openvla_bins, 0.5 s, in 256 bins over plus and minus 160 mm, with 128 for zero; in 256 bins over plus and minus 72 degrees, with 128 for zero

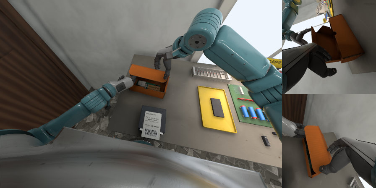R 95 -106 442, -3 63 78, -36 -73 58, 62, tips 15 8 124, 21 84 125, 4 86 126. L -73 -97 508, 0 -60 80, -97 20 15, 37, tips 15 -21 124, 21 -72 125, 4 -75 125. Base. Camera 1304, 0 -51 -86

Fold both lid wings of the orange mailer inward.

128 128 128 128 128 128 162 127 129 128 128 127 128 128 128 128 131 86 155 67 137 143 94 128 128 129 128 128 128 129 131 128 128 128 128
